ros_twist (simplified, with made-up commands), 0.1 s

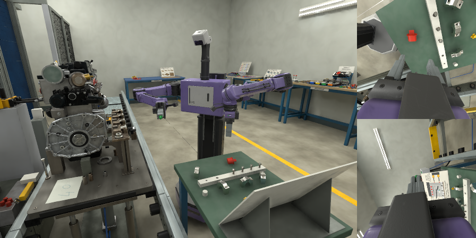R 604 -12 308, 83 55 -7, -8 -1 -100, 3. L 407 296 206, 0 1 -100, 96 29 0, 60. Base. Camera 1359 552 587, -82 -49 -30, -51 86 -2

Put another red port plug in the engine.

right_twist: {linear: {x: 0.030, y: -0.275, z: 0.017}, angular: {x: 0.09, y: -0.06, z: -0.58}}
right_gripper: {position: 0.000}
left_twist: {linear: {x: -0.052, y: 0.016, z: -0.223}, angular: {x: -0.04, y: 0.00, z: 0.40}}
left_gripper: {position: 0.060}
cmd_vel: {linear: {x: 0.000, y: 0.000}, angular: {z: 0.00}}
